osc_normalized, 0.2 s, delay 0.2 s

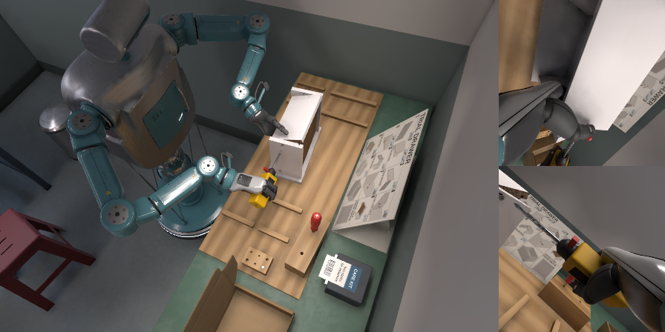R 618 -132 195, 52 9 -85, 85 6 52, 0, tips 20 42 120, 23 50 114, 5 37 100. L 578 81 232, 90 -37 22, -23 1 97, 27, tips 15 -26 125, 21 -68 125, 4 -68 125. Base. Camera 866 -537 1172, -32 42 -85, 89 45 -11

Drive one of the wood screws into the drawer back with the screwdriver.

[0.000, 0.000, 0.000, 0.000, 0.000, 0.000, 1.00, 0.000, 0.000, 0.000, 0.000, 0.000, 0.000, 0.000, 0.000, 0.000, -0.012, 0.108, -0.011, -0.007, -0.090, -0.003, 0.43, 0.000, 0.000, 0.000, 0.000, 0.000, 0.000, 0.000, 0.000, 0.000, 0.000, 0.000, 0.000]
